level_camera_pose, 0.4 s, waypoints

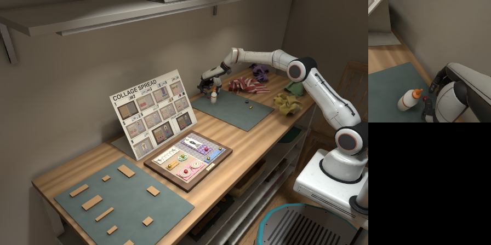R 172 759 1493, 0 100 0, -95 0 31, 6, tips 24 47 155, 25 86 157, 9 61 105, -14 57 94, -31 56 85. Base. Camera 790, 1 54 84, 100 -3 0
R543690623500600500405500531006t500500500i500500500m500500500r500500500l500500500 B500500500

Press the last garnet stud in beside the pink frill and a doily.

R543695623500600500405500531006i500499500l501500499
